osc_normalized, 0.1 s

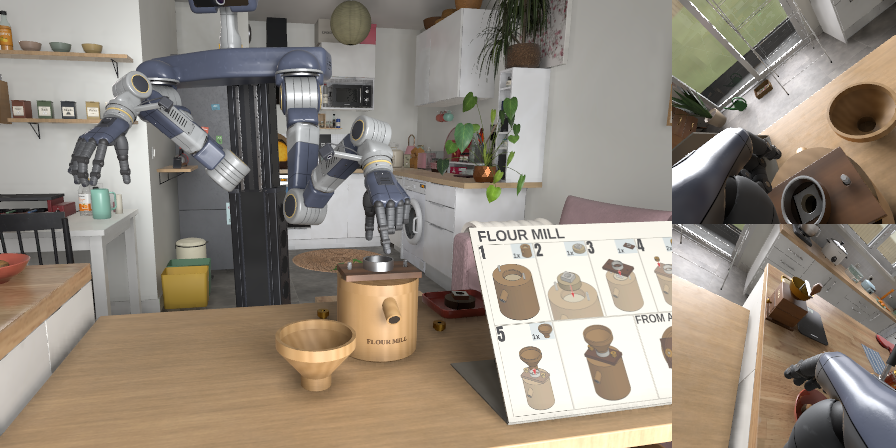R 442 -155 326, 5 0 -100, 100 1 5, 96, tips 15 -12 123, 21 106 124, 4 106 125, -13 107 122, -28 104 102. L 439 421 216, -1 -1 -100, -91 -41 1, 70, tips 15 12 123, 15 -102 125, 6 -44 74, -10 -40 66, -21 -39 60. Base. Camera 1319 508 401, -97 -19 -17, -19 98 0

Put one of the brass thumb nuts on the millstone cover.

[0.000, 0.000, 0.000, 0.000, 0.000, 0.000, -1.00, 0.000, 0.000, 0.000, 0.000, 0.000, 0.000, 0.000, 0.000, 0.000, 0.000, 0.000, 0.000, 0.000, 0.000, 0.000, -0.022, -0.023, 0.000, 0.000, 0.000, 0.000, -0.31, 0.000, -0.047, 0.006, -0.003, 0.038, 0.007, 0.000, 0.000, 0.000, 0.000, 0.000, 0.000, 0.000, 0.000, 0.000, 0.000, 0.000, 0.000]
